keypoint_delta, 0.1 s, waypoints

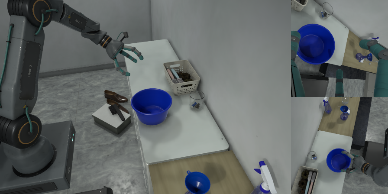R -86 537 922, 74 64 -23, 0 -33 -94, 118, tips 0 -91 143, 47 28 147, -47 27 147. Camera 1578, -4 62 78, 100 6 0

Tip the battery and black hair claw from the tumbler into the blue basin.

R647563481468505536502539538i500500500m500500500
